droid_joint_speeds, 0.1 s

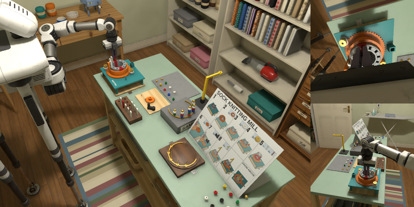R joints -81 107 80 108 70 94 -119, 656 182 155, 0 -1 -100, 100 0 0, 5. Torso joints 547. Base. Camera 179 -1167 1083, 36 62 -69, 86 -50 0

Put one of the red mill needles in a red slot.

[0.05, 0.03, 0.03, -0.03, -0.02, 0.05, -0.01, 0.81, -0.001, 0.000, 0.000, 0.00]
